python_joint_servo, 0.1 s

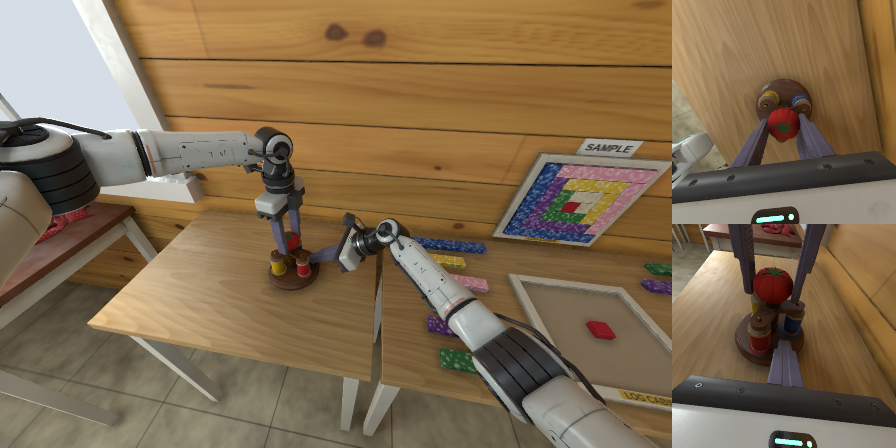R joints 52 -6 -44 45 -106 58 -62, 583 167 41, 12 79 -61, 99 -14 1, 0. L joints 99 32 -108 73 -78 80 117, 560 221 121, -1 0 -100, 98 -20 -1, 56. Torso joints 370. Base. Camera 152 16 549, 75 15 -64, 19 -98 0
right.servo_j([0.901, -0.102, -0.763, 0.789, -1.851, 1.005, -1.078])
right.gripper.move(0.000)
left.servo_j([1.727, 0.565, -1.890, 1.280, -1.370, 1.391, 2.047])
left.gripper.move(0.056)
torso.move(0.370)
base.move(0.000, 0.000, 0.000)

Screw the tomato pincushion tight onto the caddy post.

right.servo_j([0.903, -0.105, -0.766, 0.773, -1.854, 1.007, -1.080])
left.servo_j([1.721, 0.563, -1.883, 1.274, -1.375, 1.394, 1.946])
left.gripper.move(0.050)
